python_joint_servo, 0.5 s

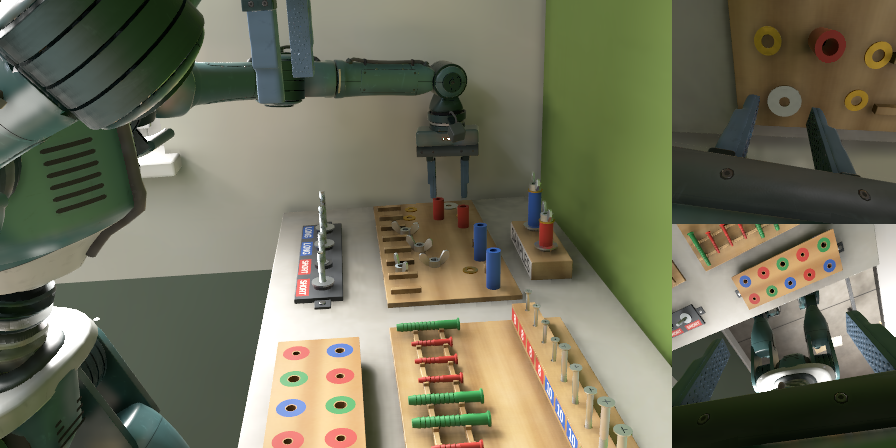R joints 113 20 -68 97 -62 115 -92, 349 -50 1229, 0 0 -100, 0 -100 0, 110. L joints 70 65 -72 45 85 -84 69, 462 628 889, 1 0 -100, -100 0 -1, 46. Torso joints 402. Base. Camera 512 -681 1333, -19 92 -36, 98 18 -7
right.servo_j([1.978, 0.347, -1.185, 1.690, -1.082, 2.007, -1.611])
right.gripper.move(0.110)
left.servo_j([1.216, 1.142, -1.255, 0.794, 1.478, -1.458, 1.207])
left.gripper.move(0.046)
torso.move(0.402)
base.move(0.000, 0.000, 0.000)

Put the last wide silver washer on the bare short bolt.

left.servo_j([1.190, 1.131, -1.252, 0.780, 1.484, -1.432, 1.202])
